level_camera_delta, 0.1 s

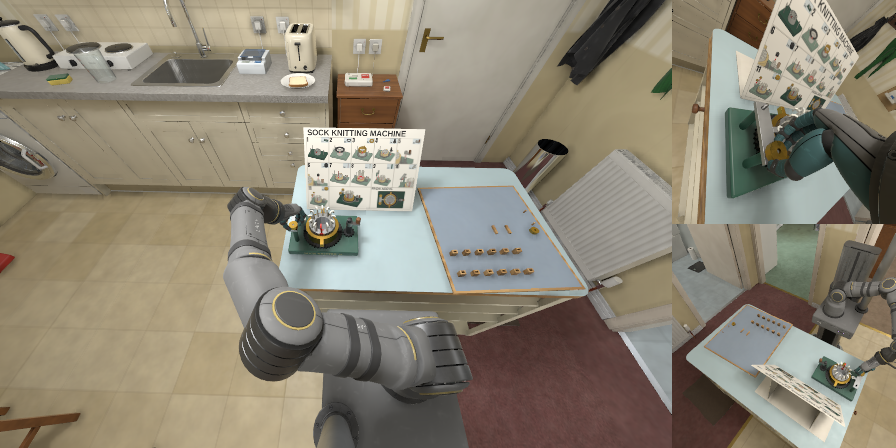R -133 575 412, -1 100 0, 74 1 67, 21, tips 10 22 104, 20 56 105, 5 55 105. Base. Camera 698, 0 81 59, 100 0 0

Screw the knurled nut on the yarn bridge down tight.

R500499500500508498485t504513497i499494499m500496498 B500500500
